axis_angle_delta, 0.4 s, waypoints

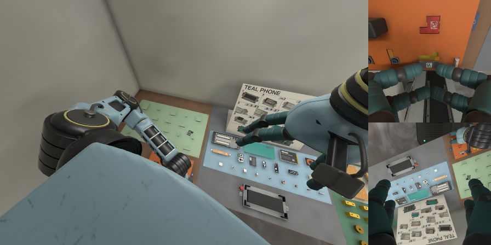R 280 -56 453, 0 0 -100, 0 100 0, 112, tips 19 -66 131, 19 66 131, -19 66 131, -19 -66 131. L 145 108 29, -17 -5 -98, 33 -94 0, 15, tips 19 15 109, 19 -16 109, -19 -5 109, -19 7 109. Base. Camera 109 42 684, 43 33 -84, 60 -80 0

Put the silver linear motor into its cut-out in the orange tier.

right position: 0.0 0.0 0.0
left position: 0.0 0.1 -1.2; rotation: 0.27 -0.96 0.02 0.8; gripper: 0.0; thumb: 0.0 -0.2 -0.1; index: 0.0 0.4 -0.2; middle: 0.0 0.3 -0.2; ring: 0.0 -0.3 -0.2
base: -0.1 0.1 0.0
